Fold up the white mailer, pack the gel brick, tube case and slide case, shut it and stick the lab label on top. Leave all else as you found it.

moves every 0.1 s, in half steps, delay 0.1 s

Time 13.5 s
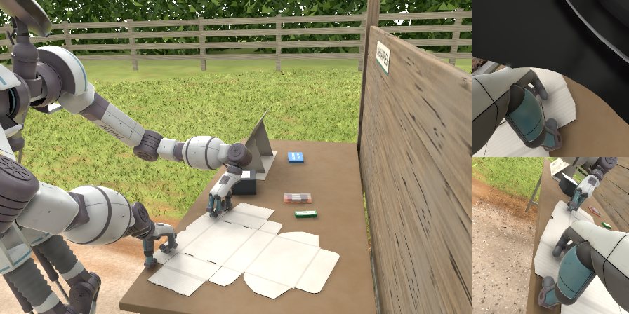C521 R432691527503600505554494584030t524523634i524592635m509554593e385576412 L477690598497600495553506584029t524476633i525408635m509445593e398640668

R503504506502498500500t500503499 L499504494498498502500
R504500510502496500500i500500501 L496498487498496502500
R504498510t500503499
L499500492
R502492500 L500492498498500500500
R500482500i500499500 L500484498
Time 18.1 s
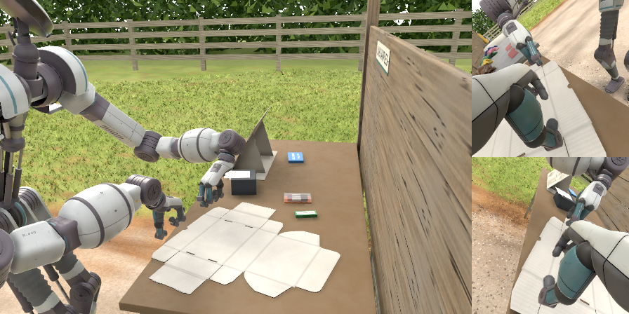C521 R439674539503600506551493586028t524525633i524592636m509554593e363617418 L470672585496600494552507585029t525476634i525408635m509445593e399640667

R505492493e482528511 L501492504
R508484486e491502497 L504484510
R494494463e478478475 L518494532
R470518440e450468458 L532518557
R460546430e435468452 L538544569
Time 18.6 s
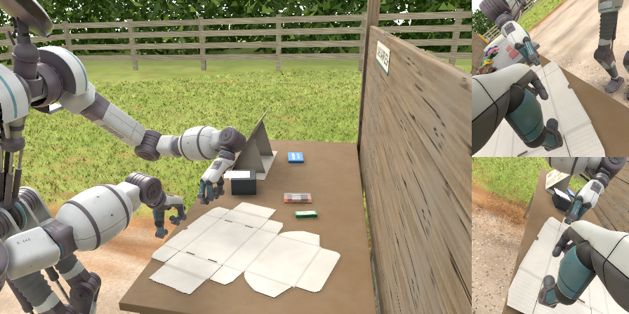C521 R440672536504600506551493586028t524525633i524592636m509554593e358621418 L471670588496600494552507585029t525476634i525408635m509445593e399639669

R463562439 L535562561
R478564467 L520566535
R497554496 L503556506
R515532526 L486532476
R525512540 L477512459
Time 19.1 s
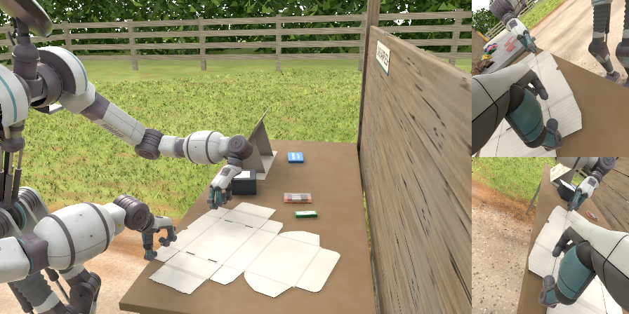C521 R432684524504600506551493585028t524525633i524592636m509554593e347618412 L478682599496600494552508585029t525476634i525408635m509445593e399639670

R530490546 L474490452
R528482546 L472482452
R525474542 L472476456
R522474537 L475474460
R515480516500498500500 L479482471498496500500
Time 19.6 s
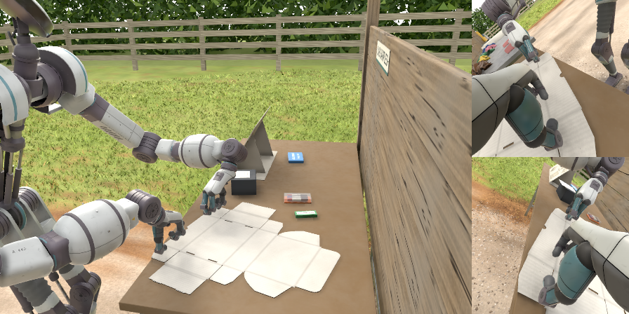C521 R439684535503600506551493586028t524525633i524592636m509554593e356625420 L471682588496600495552506585029t525476634i525408635m509445593e397642667

R505492493500492500500 L479490481498490500500
R500500465500482500500 L468498481500480500500
R502500451500472500500 L457500473500474500500
R504500439500466500500 L447500462500468500500
R507500432500464500500 L442500457498464500500
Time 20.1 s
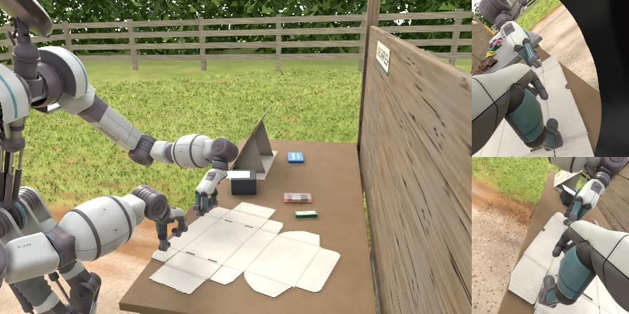C521 R441681532503600506541493591028t524525633i524592636m509554593e359621418 L464679581497600494542506591029t525476634i525408635m509445593e391645669

R509500436500464502500 L444500455498464500500
R511500443500468502500 L448500458498468500500
R509500458500476502500 L464498468498476500500
R507500470500484500500 L476500478498484500500
R504500485500490500500 L488500490500492500500
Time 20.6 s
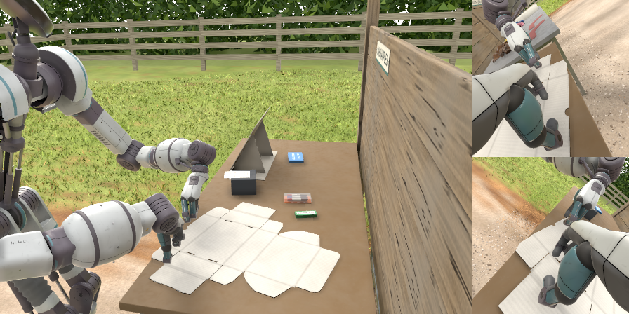C521 R443681518501600507515493599028t524525633i524592636m509554593e359614414 L451679571499600493515507599029t525476634i525408635m509445593e377651671

hold
L500500500
hold
hold
R489502506500512500500 L520502521500508500500
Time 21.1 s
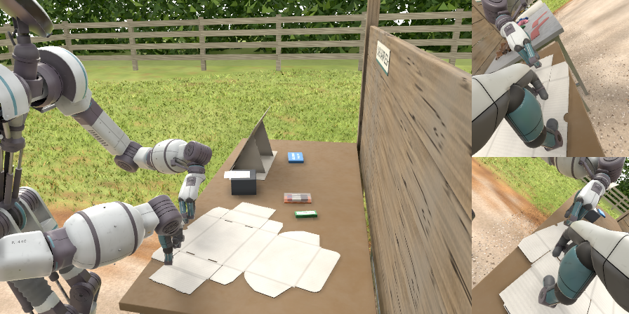C521 R443681516501600507510493599028t524525633i524592636m509554593e360613414 L449680570499600493511507599029t525476634i525408635m509445593e375652671

R478504514500526500500 L542504546500516500500
R464508524498542502500e462494482 L569506573500526500500
R457508532500550502500 L584508587500534500500
R454514530500550500500 L596508599500538500500
R458520525502542500500 L596508601500538500500
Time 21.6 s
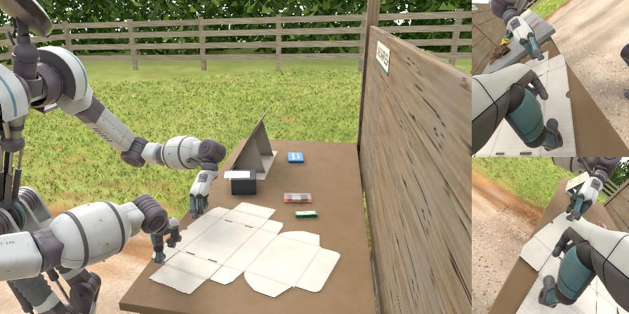C521 R437682520502600506535494593028t524525633i524592636m509554593e353613411 L461681582498600493527507596029t525476634i525408635m509445593e384646673

R474528513502526498500 L587512593500534500500
R488528502 L574516579502530500500
R498522498500502500500 L547528549502520500500
L522534523
L503528506
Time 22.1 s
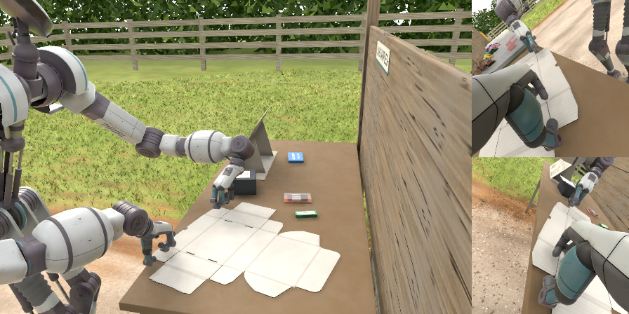C521 R432688523503600506553493584028t524525633i524592636m509554593e346617411 L481684603496600492552508585029t525476634i525408635m509445593e400636671

hold
L500500500
L500500500502500500500
hold
R500504500 L500504498
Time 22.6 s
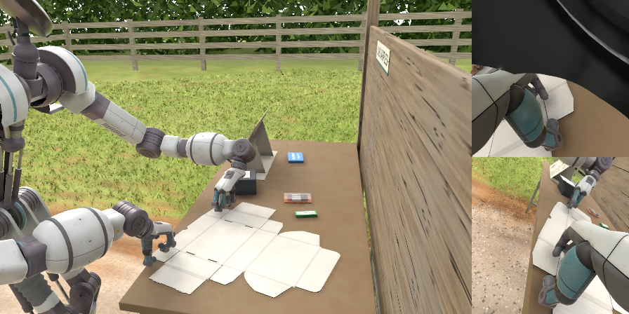C521 R431688523503600506553493584028t524525633i524592636m509554593e346617411 L482687604496600493552508585029t525476634i525408635m509445593e400637670

R502512502 L498512498
R502516502 L497518496
R500514502 L500514498
R500508500 L500510498
R500508500 L500508500
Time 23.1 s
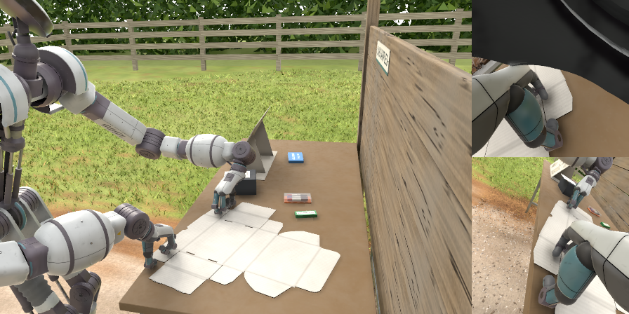C521 R432691523503600506553493585028t524525633i524592636m509554593e346618412 L482690603496600494552507585029t525476634i525408635m509445593e400638669

R500508500 L498510500
R500510500 L498510500t499500500
R503510504 L497510496
R506510511 L492510489i500500501
R509508517i500501501 L489508484
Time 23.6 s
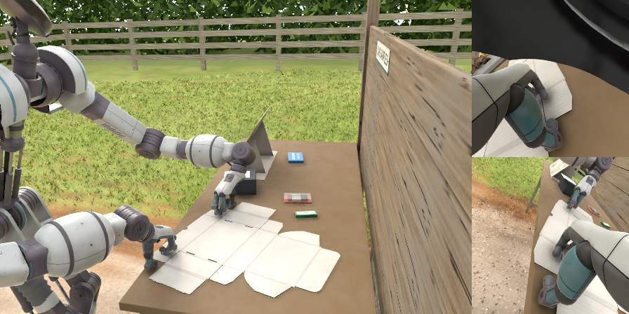C521 R432692524503600507553493584028t524525633i525591634m509554593e346619413 L482691603497600494552507585029t524476633i525408634m509445593e400638669

R511506518t500499501 L488508480
R511506514i499504501 L488508480
R508504513 L491508483i500498501
R508506511t500501501i499504502 L491508483t500497500
Li499498501
